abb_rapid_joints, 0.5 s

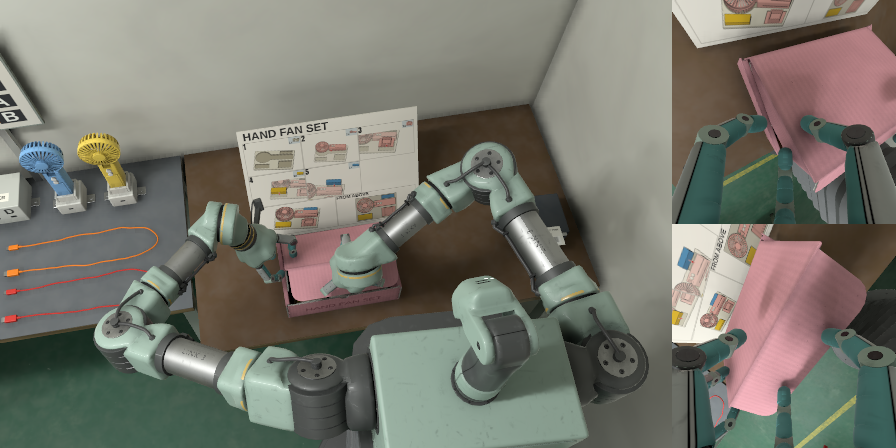R joints 92 -12 -110 108 -142 95 92, 373 133 994, 34 2 -94, -94 -6 -34, 94, tips 0 -55 147, 48 27 147, -47 27 147. L joints 52 64 -66 107 -112 79 -58, 433 278 952, 3 -42 -91, 32 -85 41, 43, tips 0 30 147, 26 -15 146, -25 -13 146. Torso joints 487. Base. Camera -180 218 2299, 46 -5 -89, -10 -99 0
T_ROB_R: MoveAbsJ [92.1,-11.7,-109.9,107.9,-141.6,95.4,92.4], vmax, fine, tool0;
T_ROB_R: g_MoveTo 93.7;
T_ROB_R: Set_thumb [0.0,-54.8,146.6];
T_ROB_R: Set_index [47.8,27.3,147.0];
T_ROB_R: Set_middle [-47.4,27.4,146.8];
T_ROB_L: MoveAbsJ [51.8,63.8,-66.1,106.8,-112.1,79.3,-57.7], vmax, fine, tool0;
T_ROB_L: g_MoveTo 42.7;
T_ROB_L: Set_thumb [0.0,30.0,146.6];
T_ROB_L: Set_index [25.9,-15.3,146.3];
T_ROB_L: Set_middle [-25.1,-12.5,146.0];
Set_torso [487.1];
Set_base [0.0,0.0,0.0];

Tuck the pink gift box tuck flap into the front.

T_ROB_R: MoveAbsJ [86.5,-11.2,-114.1,101.0,-144.7,90.5,90.3], vmax, fine, tool0;
T_ROB_R: g_MoveTo 93.9;
T_ROB_R: Set_thumb [0.0,-55.6,146.8];
T_ROB_R: Set_index [47.7,27.9,147.0];
T_ROB_R: Set_middle [-47.2,27.5,146.9];
T_ROB_L: MoveAbsJ [50.5,64.1,-66.3,107.3,-112.6,78.1,-57.2], vmax, fine, tool0;
T_ROB_L: g_MoveTo 41.7;
T_ROB_L: Set_thumb [0.0,27.7,144.9];
T_ROB_L: Set_middle [-25.7,-15.4,147.0];
Set_base [-0.1,0.2,0.0];
